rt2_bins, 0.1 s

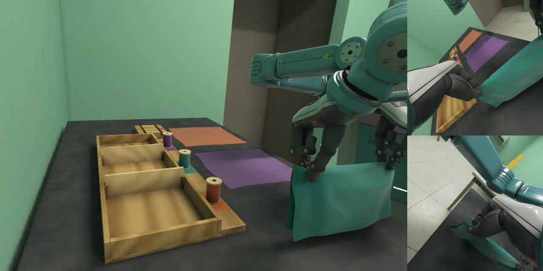R 392 122 926, 1 0 -100, 3 100 0, 0, tips 15 37 125, 17 51 126, 6 45 62. L 591 115 927, 0 0 -100, 3 100 0, 0, tips 16 -41 125, 18 -54 126, 6 -45 63. Base. Camera 907 396 1087, -39 -88 -28, -92 39 7

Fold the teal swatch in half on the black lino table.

0 128 118 120 128 128 128 254 128 128 128 128 128 128 128 128 128 128 118 120 128 128 128 254 128 128 128 128 128 128 128 128 128 128 128 128
